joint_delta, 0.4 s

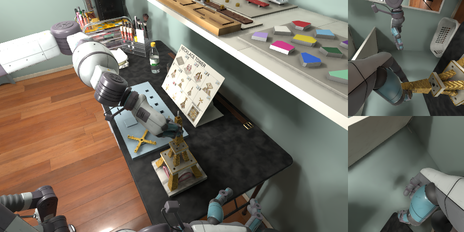R joints 39 20 46 121 33 -65 66, 648 -642 996, 90 31 -30, 32 -95 0, 45, tips 21 26 153, 30 91 154, 6 91 154. L joints 124 8 -92 107 36 -49 6, 674 -348 1018, 76 -17 -63, 15 99 -8, 6, tips 22 -38 153, 25 -74 155, 9 -55 79. Torso joints 363. Base. Camera 372 -719 1540, 44 57 -70, 78 -63 -2

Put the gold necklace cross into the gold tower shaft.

R501501500500500499501499t500500500i500500500m500500500 L496500499501493502502494t502484496i502516495m500500500 B500500500
